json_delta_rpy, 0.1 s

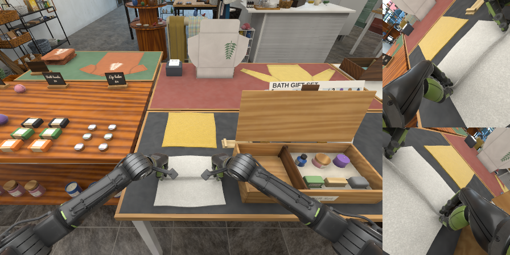R 495 -103 16, 1 0 -100, 96 26 1, 0, tips 16 29 123, 23 44 124, 6 44 123, -10 41 57, -21 41 52. L 495 113 16, 0 -1 -100, -97 26 0, 1, tips 15 -30 124, 23 -45 124, 6 -46 124, -10 -40 58, -21 -40 53. Base. Head 0 43. Camera 103 0 639, 73 0 -68, 0 -100 0

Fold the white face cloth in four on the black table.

{"right": {"position": {"x": 0.0, "y": 0.7, "z": 3.0}}, "left": {"position": {"x": -0.1, "y": 0.9, "z": 2.4}, "grip": 0.00, "middle": {"middle_x": 0.2, "middle_y": 1.3, "middle_z": -0.2}, "ring": {"ring_x": 0.1, "ring_y": -0.6, "ring_z": -1.4}, "little": {"little_x": -0.3, "little_y": -1.0, "little_z": -0.8}}}
